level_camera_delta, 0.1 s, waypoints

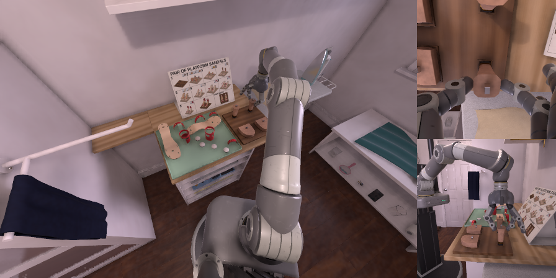R 292 646 758, -2 100 4, -43 -5 90, 41, tips 0 -33 175, 30 95 176, 0 32 178, -30 95 176. Camera 757, 0 82 57, 100 0 0

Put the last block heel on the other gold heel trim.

R500500500500500500508t500495500i500517491m500503500r500515491
